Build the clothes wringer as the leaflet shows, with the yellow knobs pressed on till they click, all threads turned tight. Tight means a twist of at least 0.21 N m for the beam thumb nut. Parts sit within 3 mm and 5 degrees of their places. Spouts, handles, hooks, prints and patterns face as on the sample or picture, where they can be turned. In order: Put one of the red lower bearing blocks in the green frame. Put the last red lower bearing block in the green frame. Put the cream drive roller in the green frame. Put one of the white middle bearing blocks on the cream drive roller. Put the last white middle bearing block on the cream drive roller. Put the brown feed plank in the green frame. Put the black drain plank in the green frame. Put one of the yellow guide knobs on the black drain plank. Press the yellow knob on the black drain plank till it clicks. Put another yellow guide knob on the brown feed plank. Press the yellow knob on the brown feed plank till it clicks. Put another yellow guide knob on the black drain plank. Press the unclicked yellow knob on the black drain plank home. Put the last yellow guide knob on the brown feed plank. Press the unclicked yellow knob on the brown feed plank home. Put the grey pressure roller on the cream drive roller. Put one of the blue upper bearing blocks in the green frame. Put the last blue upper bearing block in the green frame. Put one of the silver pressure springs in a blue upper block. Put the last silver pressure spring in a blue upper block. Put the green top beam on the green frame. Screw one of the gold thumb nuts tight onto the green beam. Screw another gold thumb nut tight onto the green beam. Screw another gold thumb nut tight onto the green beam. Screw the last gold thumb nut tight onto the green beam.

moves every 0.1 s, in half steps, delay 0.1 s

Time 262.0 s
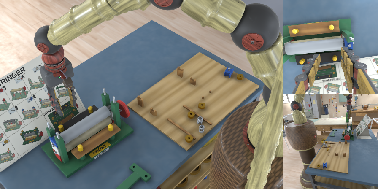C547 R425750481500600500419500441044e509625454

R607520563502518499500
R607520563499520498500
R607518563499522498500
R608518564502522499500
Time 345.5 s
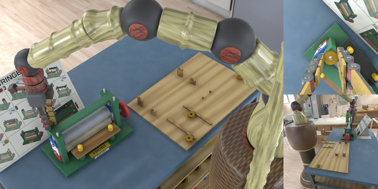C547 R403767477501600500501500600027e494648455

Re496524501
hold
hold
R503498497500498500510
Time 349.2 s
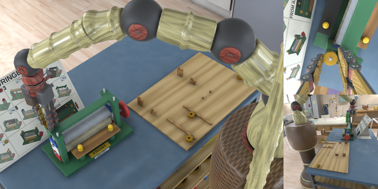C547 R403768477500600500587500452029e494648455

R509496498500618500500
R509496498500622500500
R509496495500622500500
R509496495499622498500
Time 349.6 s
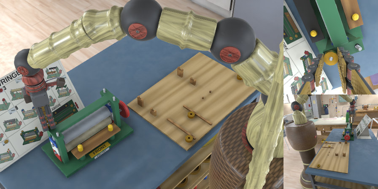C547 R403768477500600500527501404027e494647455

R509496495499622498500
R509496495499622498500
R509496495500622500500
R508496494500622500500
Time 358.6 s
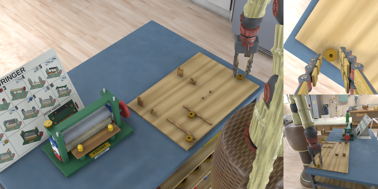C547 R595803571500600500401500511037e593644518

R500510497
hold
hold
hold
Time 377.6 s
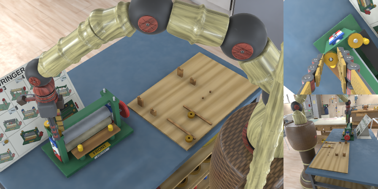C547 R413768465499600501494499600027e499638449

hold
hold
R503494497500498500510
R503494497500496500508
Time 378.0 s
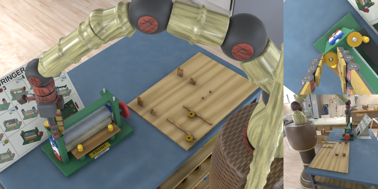C547 R413768465500600501496499600027e499638449

R503494497498488501500
R502494499498472501500
R503494500500436500500
R504496502500402500500
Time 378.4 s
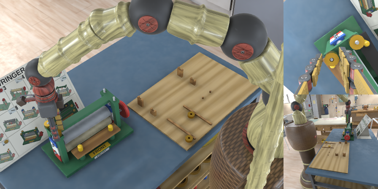C547 R413767465499600500481499598035e499638449

R503496500500384500500
R503496500500380500500
R504496499500380500500
R506496501500380500500
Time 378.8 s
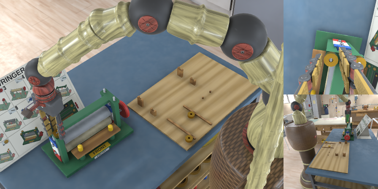C547 R413767465499600500414499551035e499638449

R504496499503380500500
R503496500503380500500
R503496500500380500500
R503496500500380500500
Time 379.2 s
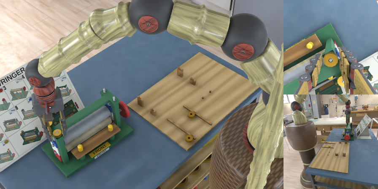C547 R413767465499600501406499466035e499638448

R503496500502380499500
R504496499502380499500
R504494499500380500500
R504496499500380500500
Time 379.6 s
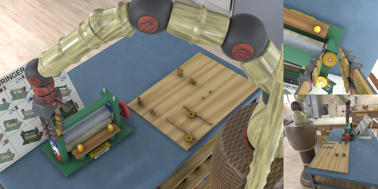C547 R413767465499600500477500403035e499638449

R503496500502382499500
R503496500502382499500
R503496500500380500500
R504496499500380500500
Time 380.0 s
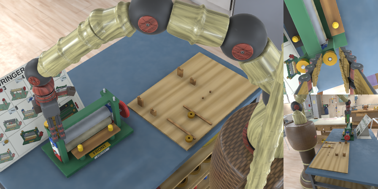C547 R413767465499600500551501414035e499638449

R504496499500380500500
R503496500501380502500
R503496500501380502500
R504496499502380499500
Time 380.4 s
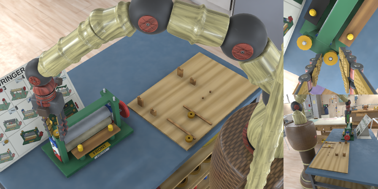C547 R413767465499600500599501485035e499638449

R504494499502380499500
R503496500500380500500
R503496500500380500500
R503496500500390500500
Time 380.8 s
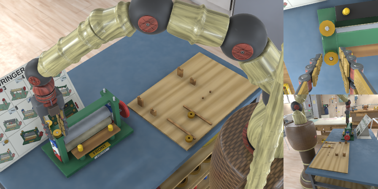C547 R413767465499600500574500567035e499638449

R503496500500430500500
R504496499500474500500
hold
hold
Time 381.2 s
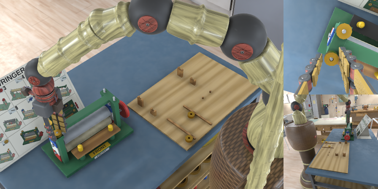C547 R413767465499600500540500592035e499638449

R504496502501502502484
R504496502501504502500
R504496499500512500500
R503496500500526500500
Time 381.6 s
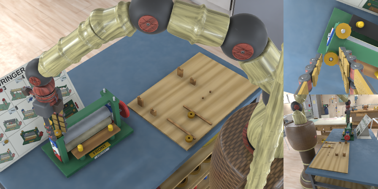C547 R413767465499600501542500591035e499638449

R503496500498562501500
R502496499498598501500
R502496499498616501500
R502496499498620501500
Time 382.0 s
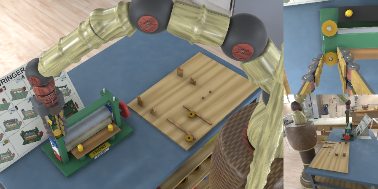C547 R413767465499600500582500557028e499638449

R504496499498620501500
R504496499498620501500
R504496499498620501500
R504496499498620501500
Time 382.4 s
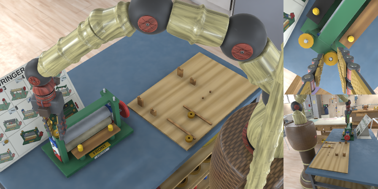C547 R413767465499600501593501462027e499638449

R504496499498620501500
R504496499498620501500
R506496498498620501500
R506496498500620500500
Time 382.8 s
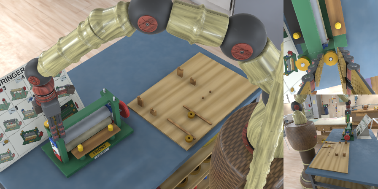C547 R412767465499600500540501408027e499638449

R506496498500620500500
R506496498498620501500
R505496496498620501500
R505496496498618501500
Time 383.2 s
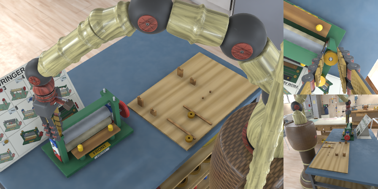C547 R413767465499600501454500411027e499638449

R505496496498618501500
R505496496498620501500
R505496496498620501500
R505496496498620501500
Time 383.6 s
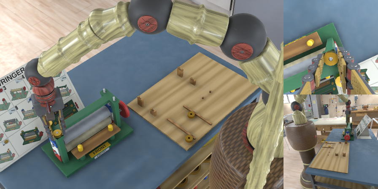C547 R413767465500600501401500489027e499638449

R505496496498620504500
R503496495498620504500
R502496496500620503500
R502496496498620501500
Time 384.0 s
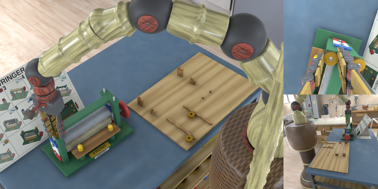C547 R413767465499600501421499561027e499638449

R502496496498620501500
R503496497500612503500
R503496497500570503500
R503496497498526501500
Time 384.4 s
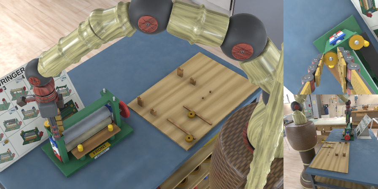C547 R413768465499600501491499600027e499638449

hold
hold
R503496497500498500510
R503496497500496500508
R503496497498488501500
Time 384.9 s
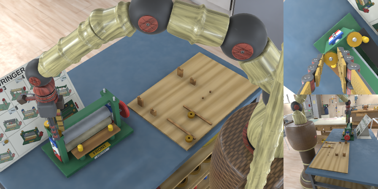C547 R413768465499600501496499600027e499638449

R503496497498472501500
R502496499500436500500
R503496500502400499500
R503496500500382500500
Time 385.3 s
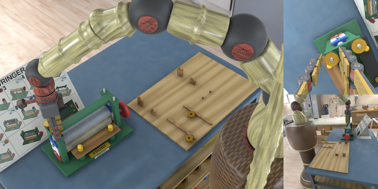C547 R413768465499600501463499593035e499638449

R503496500500380500500
R504496502500380500500
R506496501500380500500
R504496499502380499500
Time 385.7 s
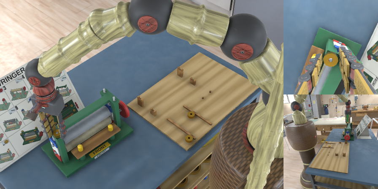C547 R413768465499600500405499530035e499638449

R503496500502382499500
R503496500500382500500
R503496500500380500500
R504496499500380500500
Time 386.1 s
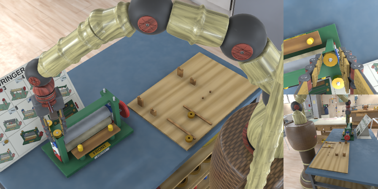C547 R413768465499600500416499446035e499638449

R504496499500380500500
R504496499500380500500
R503496500503380500500
R503496500503380500500
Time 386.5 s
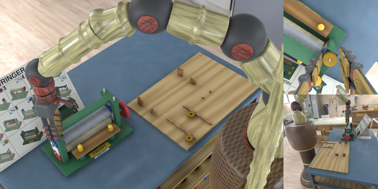C547 R413768465499600500488500401035e499638449

R504496499500380500500
R503496500500380500500
R503496500500382500500
R503496500502382499500
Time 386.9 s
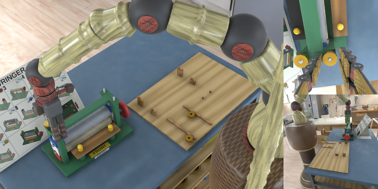C547 R413768465499600500569501428035e499638449

R504496499502380499500
R504496499500380500500
R504496499500380500500
R503494500501380502500
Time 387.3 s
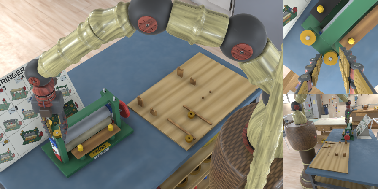C547 R413768465499600500598501518035e499638449

R503496500501380502500
R503496500500380500500
R504496499502388499500
R503496500500430500500
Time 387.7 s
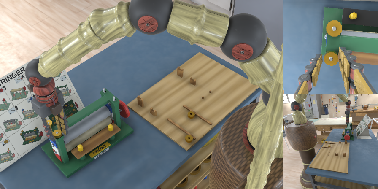C547 R413768465499600500558500581035e499638449

R504496499500474500500
hold
hold
R503496500500502500483
R503496500500504500500
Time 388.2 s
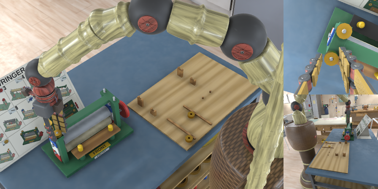C547 R413768465499600501540500592035e499638449

R503496500500512500500
R504496499500526500500
R504496499500562503500
R504496499500598503500
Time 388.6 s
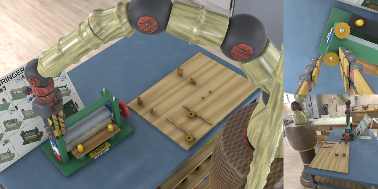C547 R413768465499600501553500585030e499638449

R504496499498616501500
R504496499497620500500
R504496499498620501500
R504496499500620500500
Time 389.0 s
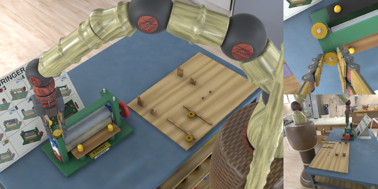C547 R413768465499600500599501516027e499638449

R504496499498620501500
R504496499498620501500
R504496499498620501500
R506496498498620501500
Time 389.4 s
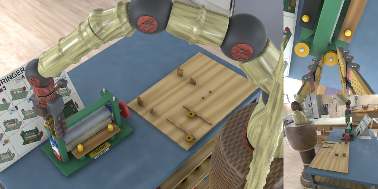C547 R413768465499600501582501443027e499638449

R506496498498620501500
R506496498498620501500
R505496496498620501500
R505496496498620501500
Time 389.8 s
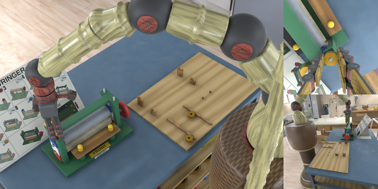C547 R413768465499600501508501400027e499638449

R505496496498620501500
R505496496498620501500
R505496496498620501500
R505496496497620503500
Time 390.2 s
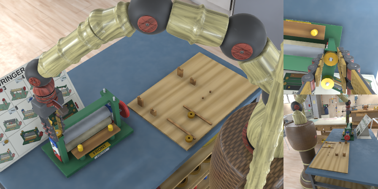C547 R413768465499600501428500430027e499638449

R505496496497620503500
R503496497497620503500
R503496497498618501500
R503496497500618503500
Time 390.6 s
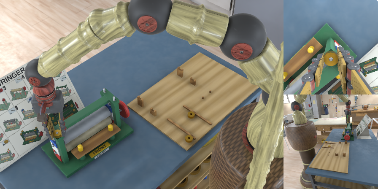C547 R413768465500600501401500511027e499638449

R503496497500620503500
R503496497500620503500
R503496497500620503500
R503496497500612503500
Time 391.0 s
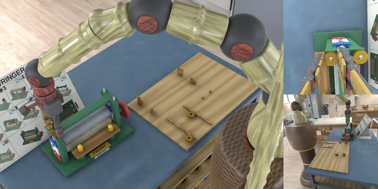C547 R413768465499600501455499589027e499638449

R503496497498572501500
hold
R503496497500504500500
hold
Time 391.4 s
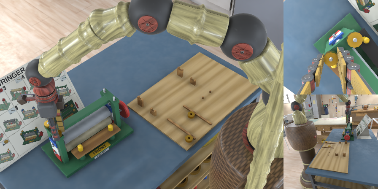C547 R413768465499600501496499600027e499638449

hold
R503496497500498500510
R503496497500496500508
R503496497500486500500
R503496497500472500500
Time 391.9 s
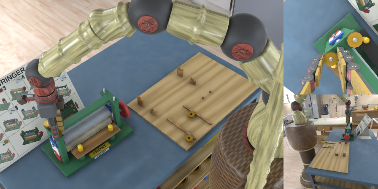C547 R413768465499600501495499600027e499638449

R503494497500438500500
R503494500500404500500
R503496503500386500500
R504496502500384500500
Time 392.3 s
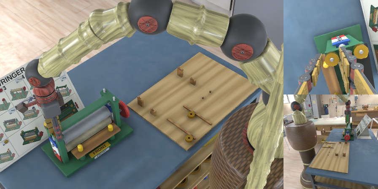C547 R413768465499600500436499577035e499638449

R503496500500384500500
R504496499500384500500
R504496499502384499500
R503496500503384500500
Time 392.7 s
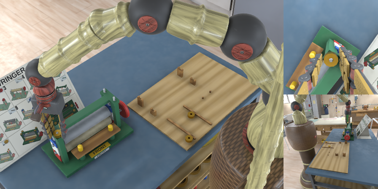C547 R413768465499600500401499513035e499638449

R503496500500384500500
R504496499500384500500
R503496500500384500500
R503496500500384500500
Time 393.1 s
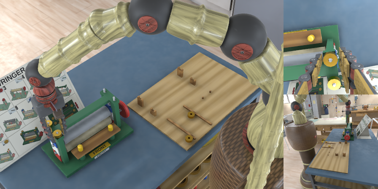C547 R413768465499600500425499434035e499638449

R503496500502384499500
R503496500502384499500
R504496499500386500500
R504496499500386500500
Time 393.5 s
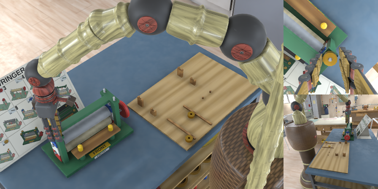C547 R413768465500600500501500400035e499638449

R504496499501384502500
R503496500501384502500
R503496500502384499500
R503494500502392499500
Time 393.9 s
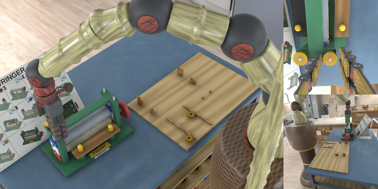C547 R413768465499600500575501434035e499638449

R503496500500432500500
R504496499500474500500
hold
hold
